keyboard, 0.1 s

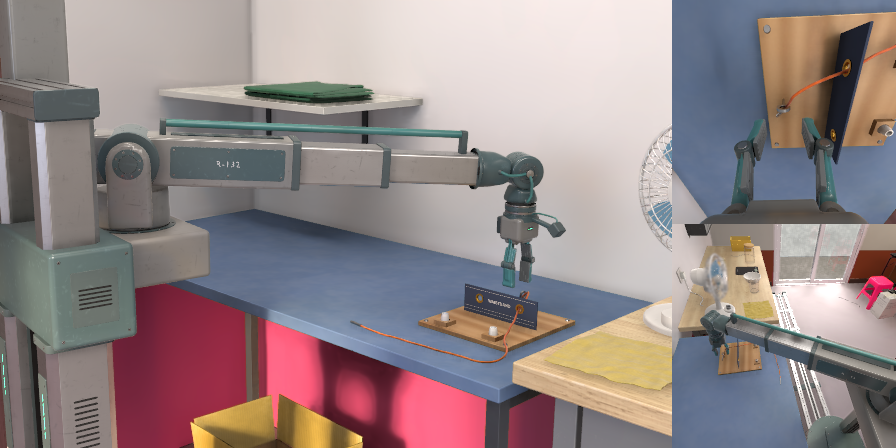R 381 542 1903, 0 100 0, -72 0 -70, 46. Base. Camera 622, 0 22 98, 100 0 0

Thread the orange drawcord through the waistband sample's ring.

> a1 f1 w1 e3 x24
